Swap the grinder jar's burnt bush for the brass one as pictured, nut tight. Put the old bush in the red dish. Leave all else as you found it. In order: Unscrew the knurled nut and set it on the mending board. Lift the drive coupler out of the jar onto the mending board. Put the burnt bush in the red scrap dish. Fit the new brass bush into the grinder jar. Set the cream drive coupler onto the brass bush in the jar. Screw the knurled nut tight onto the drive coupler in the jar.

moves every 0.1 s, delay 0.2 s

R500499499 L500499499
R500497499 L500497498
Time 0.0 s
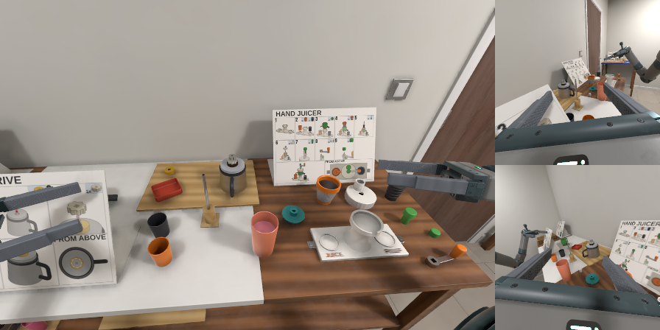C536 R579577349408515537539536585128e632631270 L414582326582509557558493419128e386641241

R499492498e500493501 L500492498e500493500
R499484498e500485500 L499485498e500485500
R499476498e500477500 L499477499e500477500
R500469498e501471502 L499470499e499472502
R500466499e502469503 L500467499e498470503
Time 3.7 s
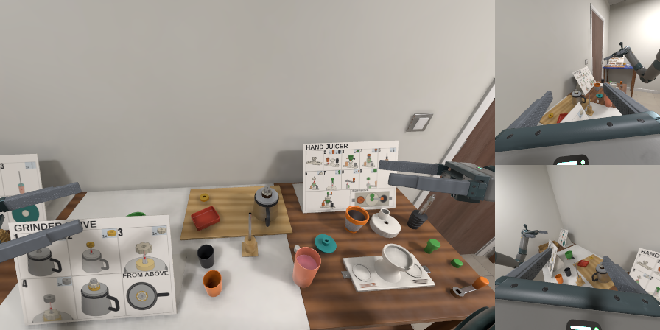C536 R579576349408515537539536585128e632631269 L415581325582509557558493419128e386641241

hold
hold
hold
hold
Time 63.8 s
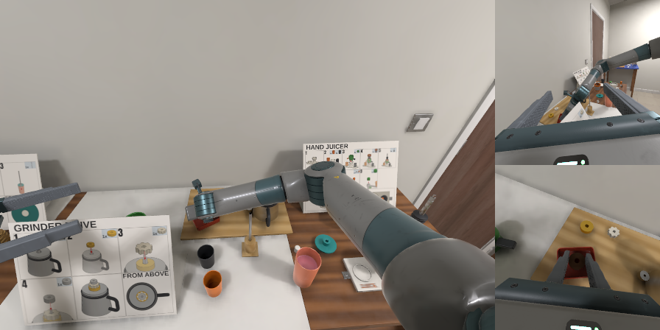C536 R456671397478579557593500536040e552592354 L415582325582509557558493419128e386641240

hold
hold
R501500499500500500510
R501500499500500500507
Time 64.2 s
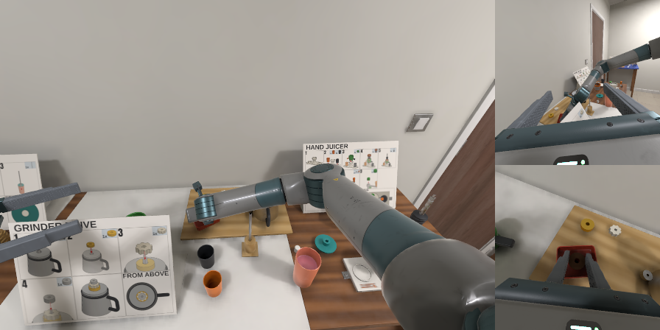C536 R456673396478579558593500536040e552593354 L415582325582509557558493419128e386641240

hold
hold
R501494500
R501485500
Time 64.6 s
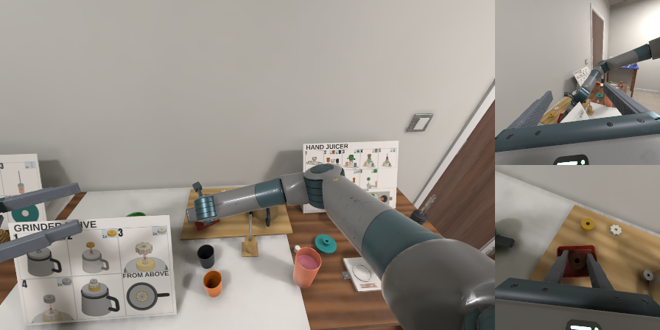C536 R456673396478579557593500536047e552594353 L415582325582509557558493419128e386641240

R500476506501499500505e501485505
R497470517502497501500e500480507
R494472532503496501511e498480506
R491479547504494502500e495485504
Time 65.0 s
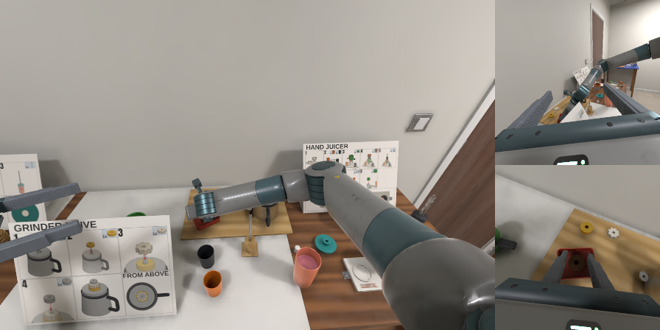C536 R456669397477578558593500536052e552592354 L415582325582509557558493419128e386641240

R489489555505493502507e489491502
R488496560506492503500
R489504553505492503503
R492511540504494502500
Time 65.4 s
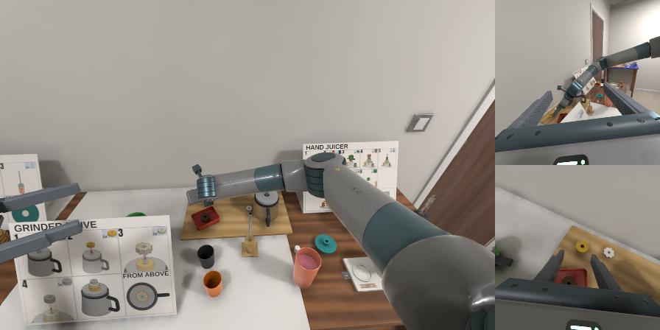C536 R453663410473576559591500541067e551586356 L415582325582509557558493419128e386641240

R496514524503496502500
R498513510
R500508503
hold
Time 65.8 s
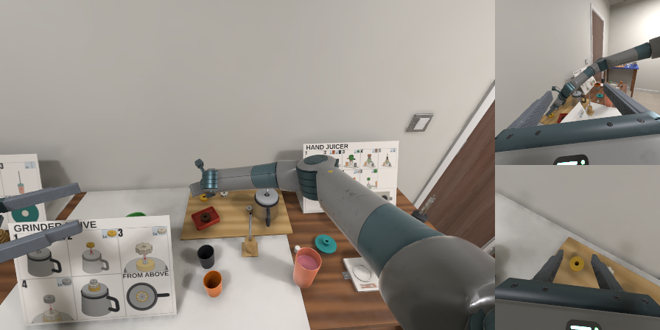C536 R449666425467573560588500548070e547587355 L415582325582509557558493419128e387641240

hold
R501500499
hold
hold
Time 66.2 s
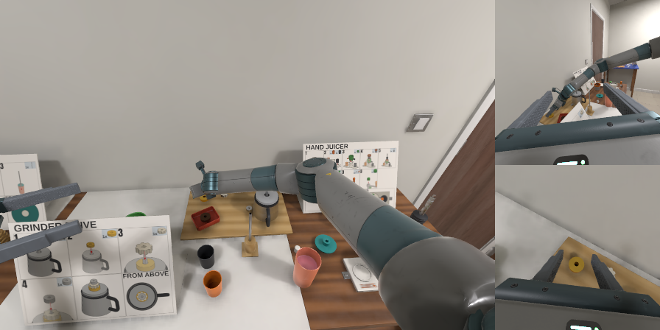C536 R449668426466572561587500549070e546589354 L415582325582509557558493419128e387641240

hold
R502504499500500500491
R502510498500500500484
R502514498
R502515498
R502511499
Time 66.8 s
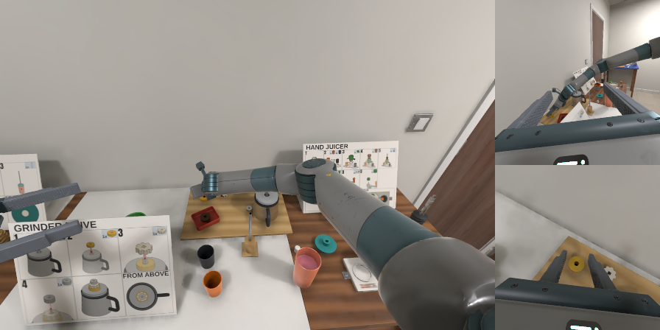C536 R449669426466572561587500549054e546590354 L415582325582509557558493419128e387641240

hold
hold
R501500499
R501499499500500500460
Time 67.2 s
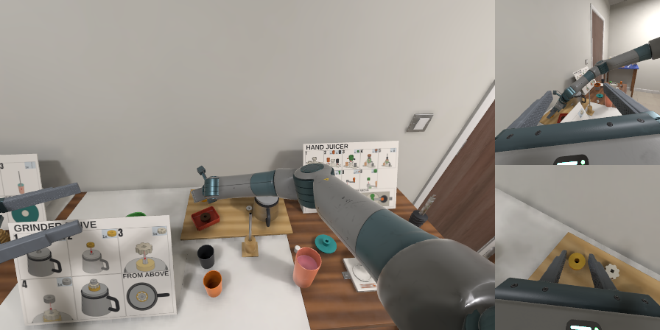C536 R449674425466572561587500548054e545593353 L415582325582509557558493419128e387641240

R501499499500500500460
R501499499500500500460
hold
R501497499
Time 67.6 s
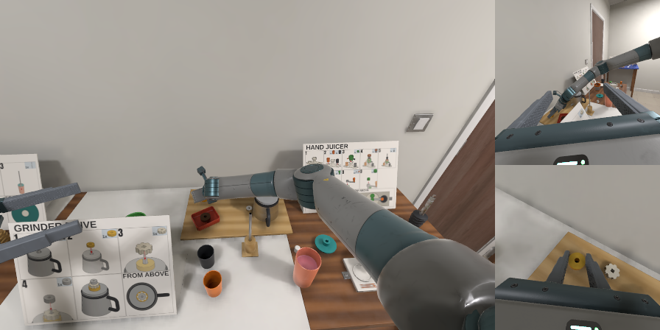C536 R449674425466572561587500549040e545593353 L415582325582509557558493419128e387641240

R501489499
R501477499e502485505
R501460499e506475509
R502447498e508468511
R504437498e512464511
R506433497e515462510
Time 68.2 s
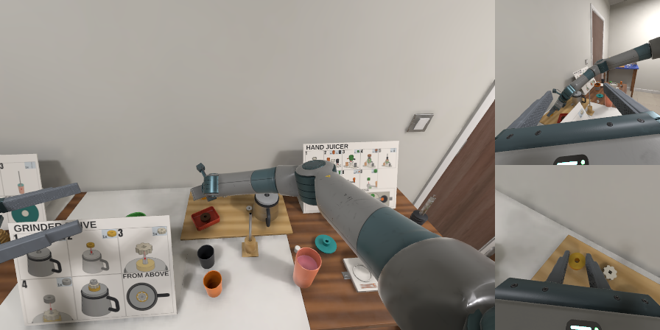C536 R449668425466572561587500548040e547589354 L415582325582509557558493419128e387641240

R515434496500499500500e523462509
R526438493e534463507
R540449490e545469504
R552461486e554476500
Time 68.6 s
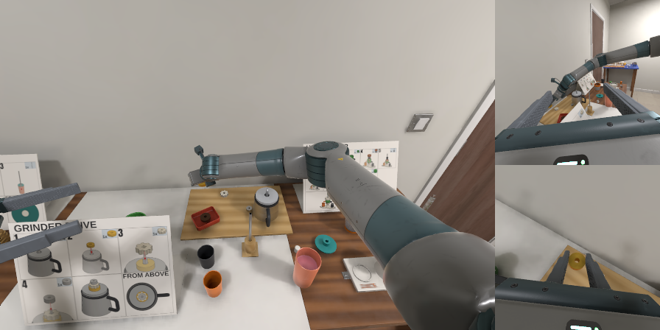C536 R450651425466572561588500548040e552577358 L415582325582509557558493419128e387641240

R561476484e562485495
R566486483e564491491
R568495483e565494487
R569498483e565497483
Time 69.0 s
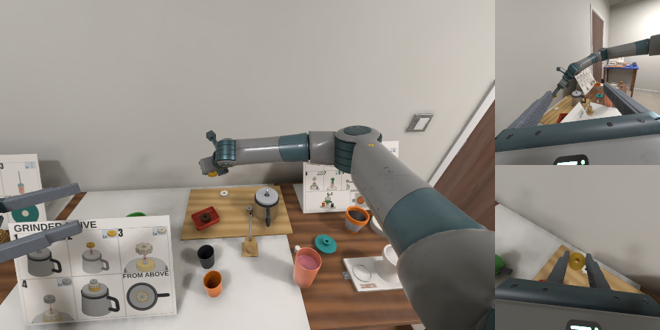C536 R465634421466572561587500549040e569568359 L415582325582509557558493419128e387641240

R569499482e563497480
R569500482500499500500e564495476
R569501482
R568502482
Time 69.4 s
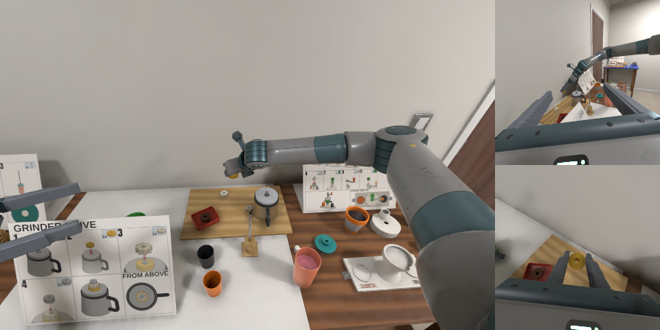C536 R487633416466572561587500549040e591567354 L415582325582509557558493419128e386641240

R562505483
R554508485
R537510489
R520511494
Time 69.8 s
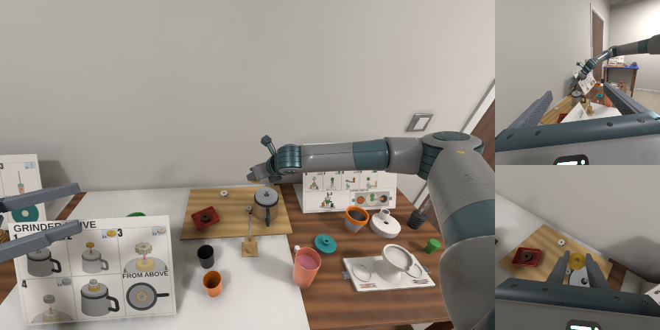C536 R509633411465571561587500550040e611566344 L415582325582509557558493419128e386641240

R507508497
R502506498
R500504498
R500502498
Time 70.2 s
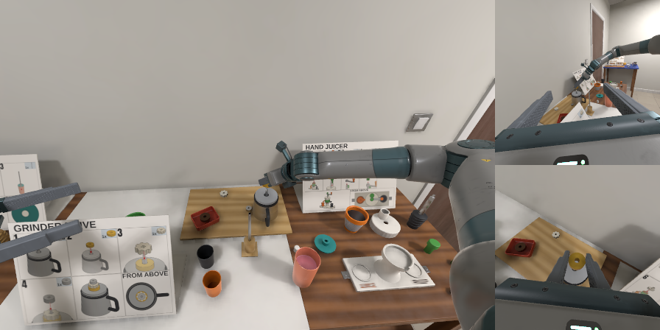C536 R518637409465572560587500550040e618567339 L414582325582509557558493419128e386641241

R500501498
R500500499
hold
hold
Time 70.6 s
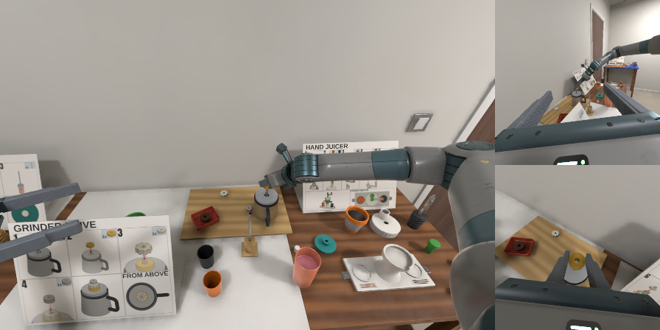C536 R518639409465572560587500550040e619568339 L415582325582509557558493419128e386641240

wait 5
R499499498
hold
hold
hold
hold
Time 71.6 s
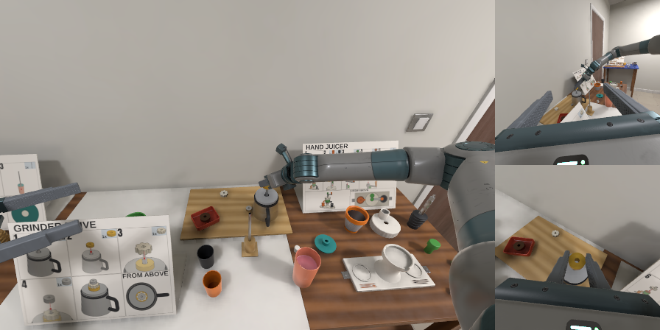C536 R518639409465572560587500550040e618568339 L415582325582509557558493419128e386641240

hold
R499499499
R499501499e496498503
R499503499
R500505499
R500506499
R500506499
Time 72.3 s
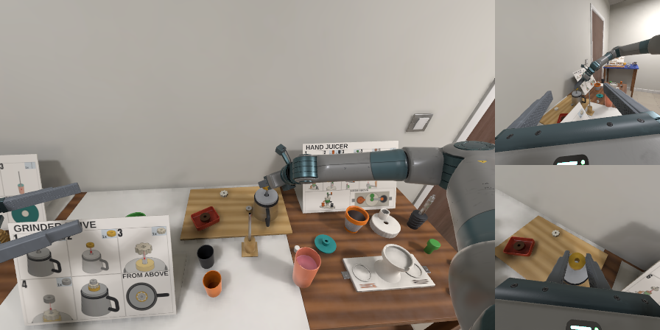C536 R518640409465572560587500550040e618568340 L415582325582509557558493419128e386641240

R500506498
R500506498
R500506498
R500506499
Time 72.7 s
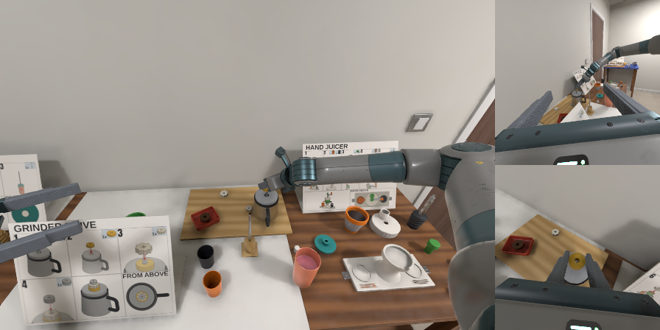C536 R518642409465572560587500550040e618569340 L415582325582509557558493419128e386641240

R500506499
R500506499
R500506498
R499506498
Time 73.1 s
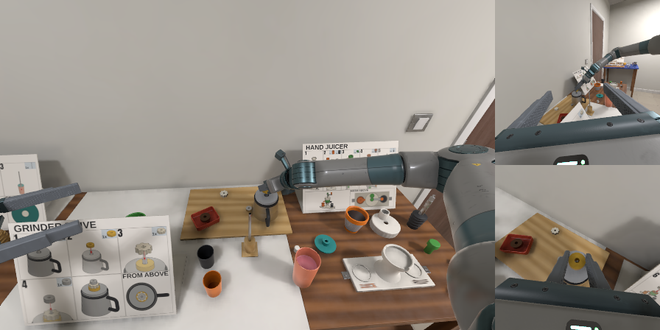C536 R518644409465572560587500550040e617570340 L415582325582509557558493419128e386641240

R500506498
R500507498
R500499499500500500500
hold
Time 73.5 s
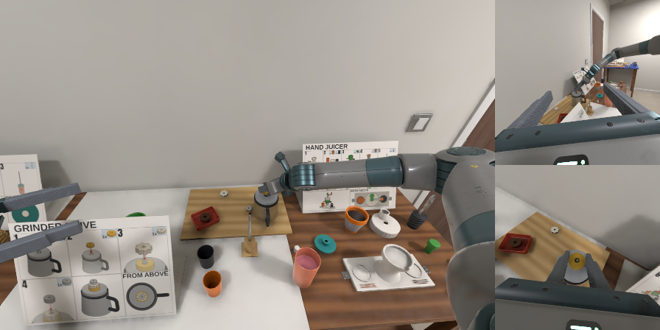C536 R518646409465572561587500550040e617572340 L415582325582509557558493419128e386641240

hold
hold
R500499499500500500500
hold
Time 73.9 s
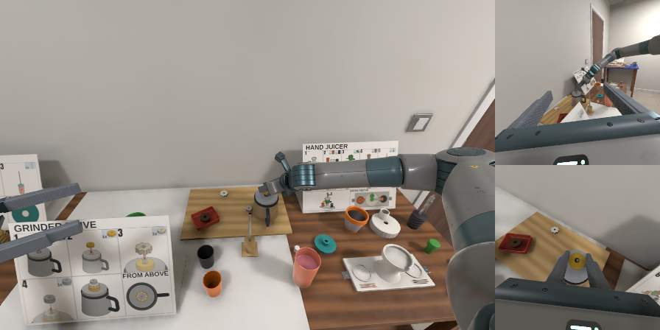C536 R518646409465572561587500550040e617572340 L414582325582509557558493419128e386641240

hold
R499499499
R499499500
R498499499
R498499498
hold
R499499496
R500499497
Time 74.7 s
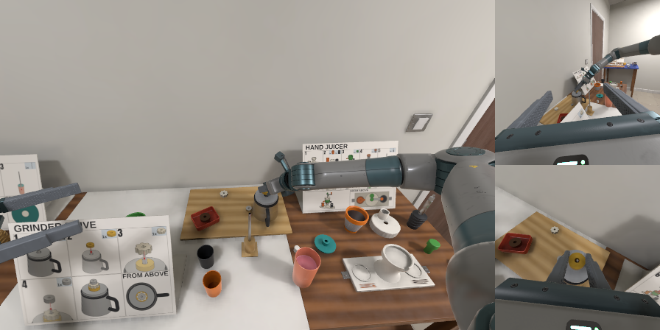C536 R517646409466572561587500550040e617572340 L414582325582509557558493419128e386641240

R502499497
R502499499
R501499500
R500499501
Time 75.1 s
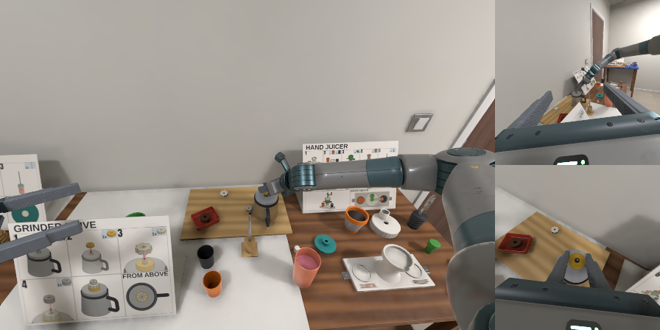C536 R518646409465571561587500550040e617572340 L415582325582509557558493419128e386641240

R498499501
R497498500500500500500
R497498498
hold
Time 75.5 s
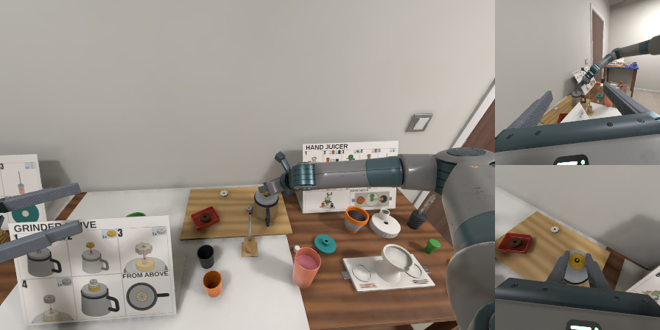C536 R518647409465572560587500550040e617572340 L415582325582509557558493419128e386641240

R499499498
R500500498
R501502498
R500504498
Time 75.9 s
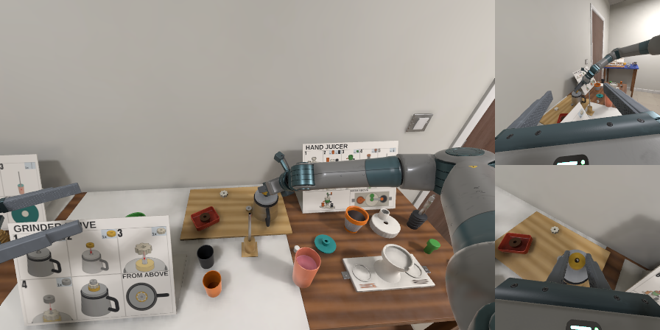C536 R517647409466572560587500550040e617572340 L415582325582509557558493419128e386641240

R500505498
R500506498
R499506498
R499506498
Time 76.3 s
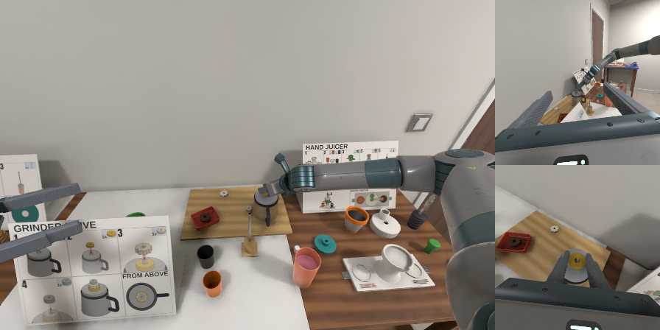C536 R518648409465572560587500550040e617573340 L415582325582509557558493419128e386641240

R499505498
R500505499
R500505499
hold
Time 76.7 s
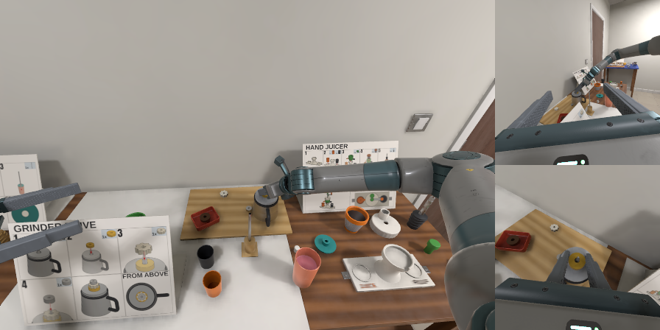C536 R518650409465572560587500550040e616574340 L415582325582509557558493419128e386641240

hold
hold
R500499499500500500500
hold
hold
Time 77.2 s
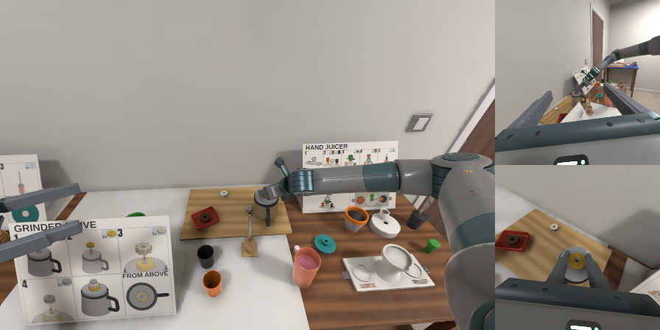C536 R518651409465571561587500550040e616575340 L414582325582509557558493419128e386642241

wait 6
R500499499500500500513
hold
hold
hold
